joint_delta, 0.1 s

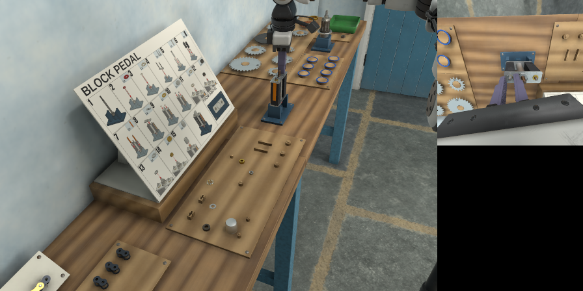R joints 85 100 -92 90 100 -88 172, 668 -355 142, 0 0 -100, -22 98 0, 16. Torso joints 687. Camera 354 624 643, 39 -69 -61, -89 -45 -7

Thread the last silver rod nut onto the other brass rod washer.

R500505507498505493499500
